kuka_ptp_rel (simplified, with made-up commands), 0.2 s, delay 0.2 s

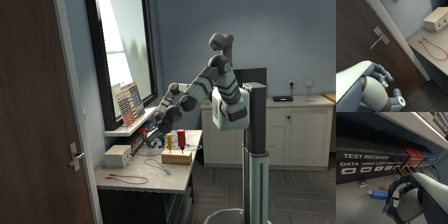R joints 105 24 27 86 50 21 52, 573 -344 52, 29 9 -95, 30 -95 0, 0, tips 14 32 90, 19 45 92, 5 38 53, -8 36 47. L joints 162 25 -32 106 -26 -24 -31, 481 385 306, -3 -17 -98, -99 16 0, 10, tips 15 -24 90, 14 -55 91, 5 -37 62, -8 -34 56. Torso joints 735. Base. Camera 420 1417 739, -1 -97 -25, -100 3 -8

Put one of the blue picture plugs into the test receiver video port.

R: PTP_REL {A1 -2.32, A2 -1.46, A3 0.19, A4 -2.33, A5 -0.57, A6 -0.08, A7 0.02}
L: GRIP(9.3)
